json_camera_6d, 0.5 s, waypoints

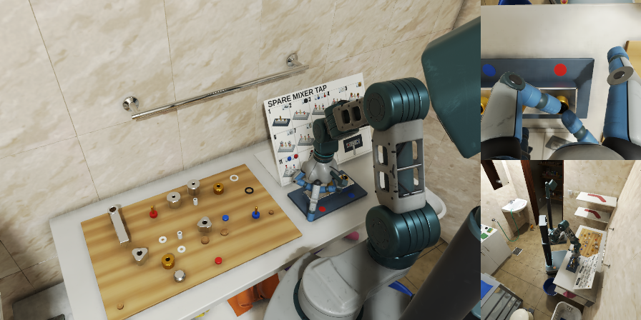R 240 109 1190, -2 74 67, -96 -19 19, 8, tips 0 -13 127, 103 0 153, 0 14 127, -103 0 154. Base. Camera 916, 2 -74 -67
{"arm": {"position": [0.240, 0.109, 1.190], "rotation": [-0.267, 0.640, -0.720, -0.963, -0.191, 0.187], "gripper": 0.008, "thumb": [0.000, -0.013, 0.127], "index": [0.103, 0.000, 0.153], "middle": [0.000, 0.014, 0.127], "ring": [-0.103, 0.000, 0.154]}, "base": [0.000, 0.000, 0.000]}

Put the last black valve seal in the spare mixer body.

{"arm": {"position": [0.240, 0.110, 1.191], "rotation": [-0.261, 0.642, -0.721, -0.965, -0.187, 0.183], "gripper": 0.029, "thumb": [0.000, -0.024, 0.127], "index": [0.113, 0.000, 0.147], "middle": [0.000, 0.025, 0.127], "ring": [-0.112, 0.000, 0.147]}, "base": [0.000, 0.000, 0.000]}
